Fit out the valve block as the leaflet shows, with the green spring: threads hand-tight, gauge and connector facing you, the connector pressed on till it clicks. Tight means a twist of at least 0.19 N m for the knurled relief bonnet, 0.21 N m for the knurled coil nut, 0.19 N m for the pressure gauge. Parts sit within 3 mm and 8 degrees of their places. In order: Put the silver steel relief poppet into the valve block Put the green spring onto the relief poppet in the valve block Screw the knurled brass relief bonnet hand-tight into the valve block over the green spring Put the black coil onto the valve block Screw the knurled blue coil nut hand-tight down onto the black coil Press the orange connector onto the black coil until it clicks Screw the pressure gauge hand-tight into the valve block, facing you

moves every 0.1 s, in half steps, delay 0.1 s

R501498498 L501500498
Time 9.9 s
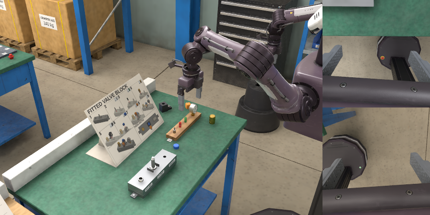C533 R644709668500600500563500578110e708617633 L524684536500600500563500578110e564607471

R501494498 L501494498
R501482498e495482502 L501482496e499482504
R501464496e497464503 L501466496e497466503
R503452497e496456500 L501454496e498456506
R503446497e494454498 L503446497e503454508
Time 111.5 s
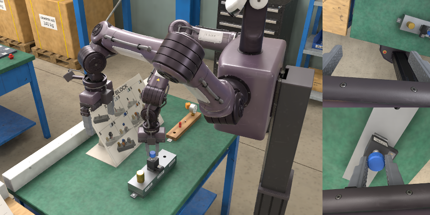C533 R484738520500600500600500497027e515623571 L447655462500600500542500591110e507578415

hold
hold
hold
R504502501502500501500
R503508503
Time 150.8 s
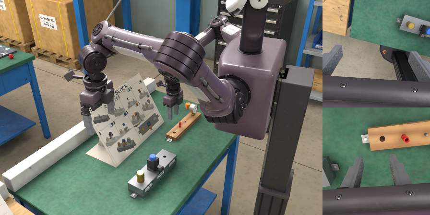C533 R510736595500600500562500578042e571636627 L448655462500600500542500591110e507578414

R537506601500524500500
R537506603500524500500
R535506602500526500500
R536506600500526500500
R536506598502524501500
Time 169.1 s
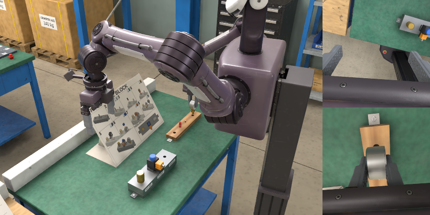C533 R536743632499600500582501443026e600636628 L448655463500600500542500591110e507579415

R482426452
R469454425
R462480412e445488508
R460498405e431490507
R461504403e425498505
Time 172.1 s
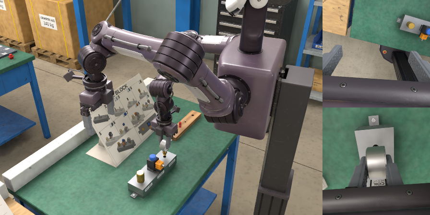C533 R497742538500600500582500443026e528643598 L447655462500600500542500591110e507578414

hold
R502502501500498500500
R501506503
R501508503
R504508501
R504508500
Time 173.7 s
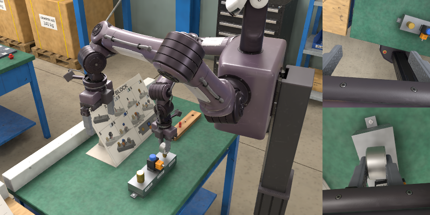C533 R497746538500600500568500426026e528647598 L447655462500600500542500591110e507578414

R504500501500604500500e499502497
R504500501500604500500
R504500501500602500500e499502497
R504500501500602500500e497498497
R504500501500604500500e497498497
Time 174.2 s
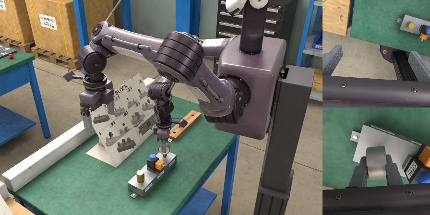C533 R497746538500600500465500406026e529649599 L448655462500600500542500591110e507578414

R504500501500604500500e499502497
R504500501500602500500e499502497
R504500501500602500500e499502497
R504500501500604500500e497498497
R504500501500604500500e498504495
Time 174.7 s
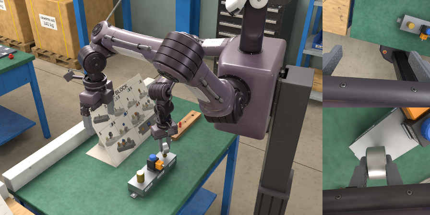C533 R497746538500600500402500479026e529649599 L447655462500600500542500591110e507578414

R504500501500604500500e501508498
R504500501500604500500e497498497
R504500501500602500500e499502497
R504498501500602500500e499500497
R504498501500604500500
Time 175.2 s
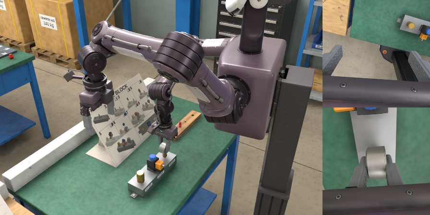C533 R497746538500600500422500563026e529649599 L447655462500600500542500591110e507578414

R502498501500604500500e497500497
R502498501500604500500e495496496
R502498501500604500500
R502498501500596500500
R504498501500558500500
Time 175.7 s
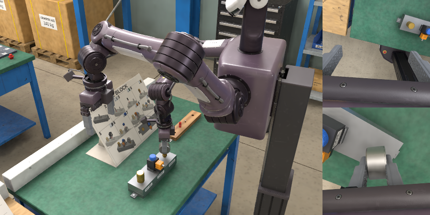C533 R497746538500600500519500598026e531653599 L447655462500600500542500591110e507578414

hold
R504498501500504500500
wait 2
R502498501500500500540
R502498501500500500540
R502498501500500500540
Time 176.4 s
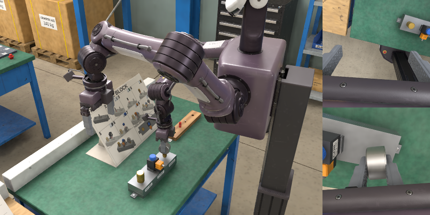C533 R497746538500600500527500596026e531653599 L448655462500600500542500591110e507578414

R502498501500500500540
R502500501500500500533
R504500501
hold
hold
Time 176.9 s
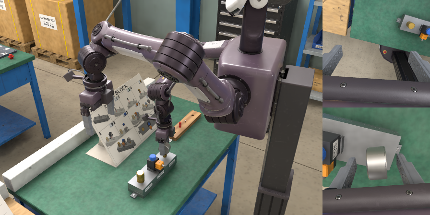C533 R497746538500600500527500596067e531653599 L447655462500600500542500591110e507578414

R502498501500492500500
R502498501500456500500e493484497
R502498501500418500500
R502498501500402500500
R504500500500398500500e489472496
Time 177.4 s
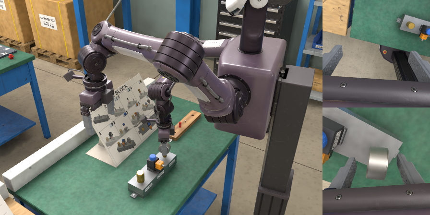C533 R496746539500600500485500599067e529650598 L447655462500600500542500591110e507578414

R504500500498398499500
R502498501498398499500
R501498503500398500500e488470491
R502498501499400502500
R503498499499400502500
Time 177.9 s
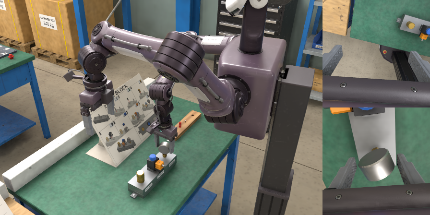C533 R497746539500600500414500550067e527643597 L448655462500600500542500591110e507578414

R504498501500398500500e488470487
R504498501500398500500
R504498501500400500500e488468480
R502500501500400500500
R502500501500398500500
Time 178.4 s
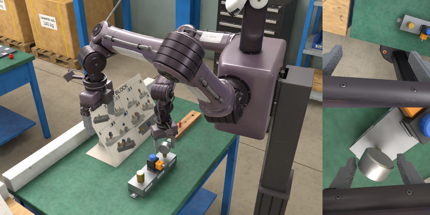C533 R497746539500600500415500448067e523633592 L447655462500600500542500591110e507578414

R504498501500398500500
R502498501499400502500e496486490
R502498501498400499500e500500500
R504498501498398499500e499498497
R502498501500398500500e498496499
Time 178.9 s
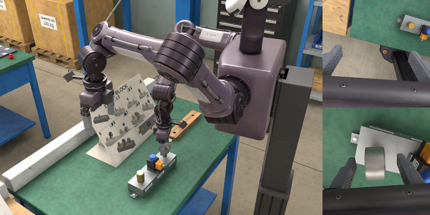C533 R497746538501600500496500400067e522629590 L447655462500600500542500591110e507578414

R502500501500400500500
R502500501500400500500e499504497
R502500501499398502500e501504503
R504498501500398500500e501500503
R504498501500406500500e499502497
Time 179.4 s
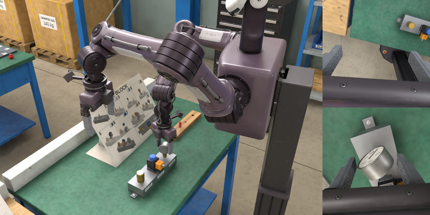C533 R496746538500600500581500441067e522628589 L447655462500600500542500591110e507578414

R504500501498442499500
hold
hold
R502498501500500500479
hold
hold
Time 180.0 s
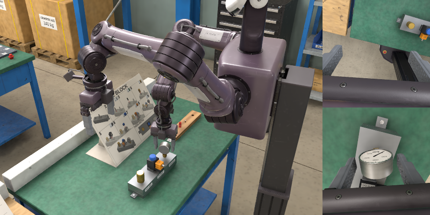C533 R497746539500600500596500473067e522628590 L447655462500600500542500591110e507578414

hold
hold
hold
hold
hold
R502500501501508503494
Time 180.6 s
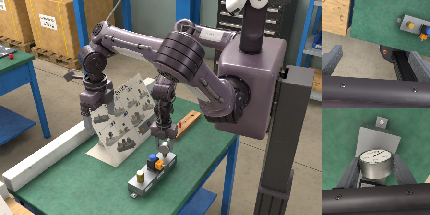C533 R497746539501600500596499473051e522628589 L448655462500600500542500591110e507578414

R502500501501544503500
R502500501500582500500
R502500501499600502500
R502500501499602502500
R502500501500602500500
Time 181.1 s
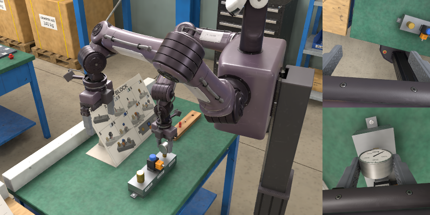C533 R497746539500600500562500422051e524635594 L448655462500600500542500591110e507578414

R502500501502602501500
R502500501502602501500
R502500501500600500500e507526505
R502500501500600500500
R501500503502602501500
